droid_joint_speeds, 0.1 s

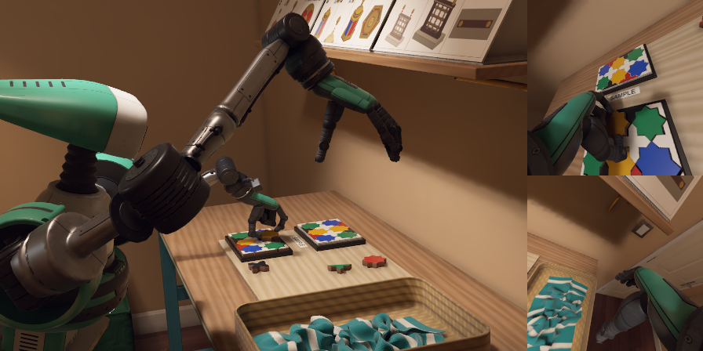R joints 134 24 -75 74 -100 99 -132, 585 -76 388, 0 0 -100, 100 0 0, 96, tips 15 -12 123, 21 106 124, 4 106 125, -13 107 122, -28 104 102. L joints -26 51 59 116 49 -80 30, 376 593 38, 0 -1 -100, -76 -65 0, 27, tips 16 -18 107, 17 -75 108, 7 -45 62, -10 -42 56, -22 -42 51. Torso joints 152. Base. Camera 534 -1268 636, -8 97 -23, 100 7 -6

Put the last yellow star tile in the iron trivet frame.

[0.00, -0.01, 0.00, 0.00, 0.00, 0.00, 0.00, 0.00, 0.000, 0.000, 0.000, 0.000, 0.000, 0.000, 0.000, 0.000, 0.000, 0.000, 0.000, 0.000, 0.000, 0.000, 0.000, 0.00, -0.02, -0.05, -0.02, -0.03, 0.06, 0.00, 0.88, 0.000, 0.000, 0.000, 0.000, 0.000, 0.000, 0.000, 0.000, 0.000, 0.000, 0.000, 0.000, 0.000, 0.000, 0.000, 0.000, 0.000, 0.000, 0.00]
